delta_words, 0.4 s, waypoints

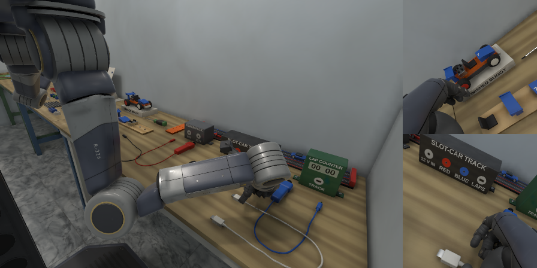R 150 387 430, -20 97 16, 62 0 78, 15, tips 17 26 106, 17 68 108, 6 44 74, -10 40 66, -21 39 60. L -601 218 1102, 0 100 0, -62 0 -78, 96, tips 15 12 123, 21 -106 124, 4 -106 125, -13 -107 122, -28 -104 102. Base. Camera 414, 2 41 91, 100 -4 0

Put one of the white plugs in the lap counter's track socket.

R left 5 down 31 near 1 tipaway 0 open 1t500500500i500500500m500500500r500499500l500500500 L right 0 tipaway 0 B500500500
